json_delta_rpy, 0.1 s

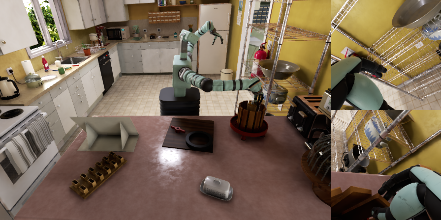R 530 -462 210, 4 2 -100, 77 64 5, 22, tips 13 22 104, 20 56 105, 5 56 105. L 358 351 458, 0 1 -100, -96 -29 0, 81, tips 13 11 103, 20 -89 104, 5 -89 105. Base. Camera 9 -1720 879, -9 86 -50, 100 8 -5

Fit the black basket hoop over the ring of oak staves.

{"right": {"position": {"x": -0.1, "y": 0.0, "z": 8.1}}, "left": {"position": {"x": 4.7, "y": -5.1, "z": -1.0}, "rotation": {"roll": 0.0, "pitch": 0.1, "yaw": 0.5}}}
